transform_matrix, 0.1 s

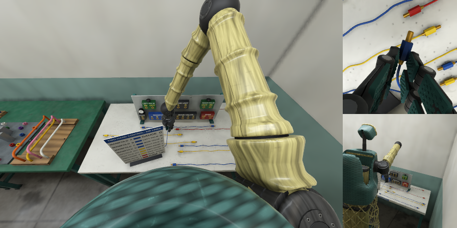R 615 -149 128, 4 -6 -100, -84 -54 0, 14. Base. Head -16 49. Camera 125 -22 874, 63 -18 -75, -28 -96 0
matrix: 0.541 -0.840 0.037 0.615 -0.838 -0.542 -0.061 -0.149 0.072 0.002 -0.997 0.128; gripper: 0.014
base: 0.000 0.000 0.000
head: -0.283 0.853

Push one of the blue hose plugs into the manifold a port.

matrix: 0.666 -0.745 0.046 0.626 -0.743 -0.667 -0.054 -0.119 0.071 0.002 -0.997 0.133; gripper: 0.000
